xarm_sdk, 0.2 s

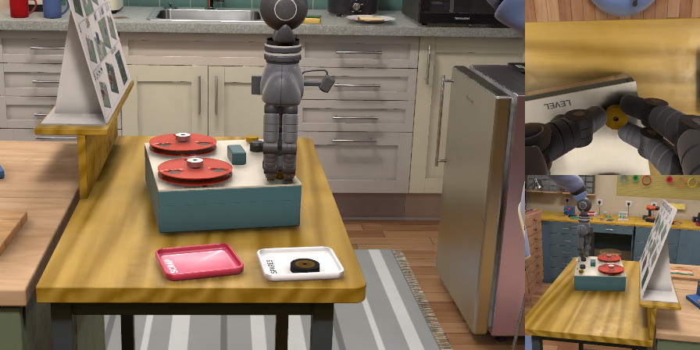R 584 54 103, 0 0 -100, -14 99 0, 11, tips 0 -17 177, 15 17 178, -15 17 178. Base. Camera 355 1443 512, 18 -94 -29, -98 -19 2
arm.set_servo_cartesian([584.0, 54.5, 102.9, -179.8, -0.3, -171.7])
arm.set_gripper_position(64)
arm.move_thumb(0.0, -17.3, 176.7)
arm.move_index(15.2, 16.5, 177.7)
arm.move_middle(-15.2, 16.7, 177.8)
base.move(0.0, 0.0, 0.0)

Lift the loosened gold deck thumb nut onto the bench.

arm.set_servo_cartesian([585.6, 55.6, 102.8, -179.9, -0.3, -146.7])
arm.set_gripper_position(0)
arm.move_thumb(0.0, -8.0, 173.0)
arm.move_index(15.2, 11.0, 175.6)
arm.move_middle(-15.2, 10.9, 175.6)
base.move(0.0, 0.1, 0.0)
